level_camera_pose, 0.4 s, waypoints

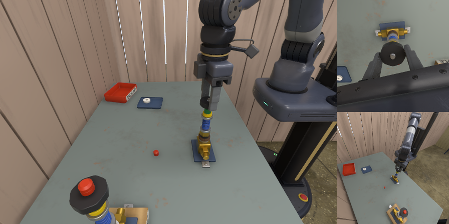R 107 243 407, 0 100 0, 19 0 -98, 48. Base. Camera 444, -1 56 83, 100 3 0
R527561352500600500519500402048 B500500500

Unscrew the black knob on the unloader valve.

R527561352501600500514499401063
